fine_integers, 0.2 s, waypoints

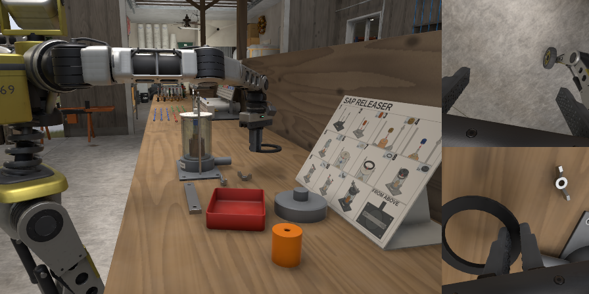R 579 -311 89, -1 0 -100, -100 7 1, 13. L 160 553 252, 0 0 -100, 0 -100 0, 110. Base. Camera -244 -986 342, 68 70 -23, 71 -70 -1
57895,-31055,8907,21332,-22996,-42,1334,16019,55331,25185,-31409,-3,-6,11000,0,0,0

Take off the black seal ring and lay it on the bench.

58459,-31701,4360,21373,-23031,37,37,16014,55340,25176,-31410,-3,-2,11000,-8,-9,-3
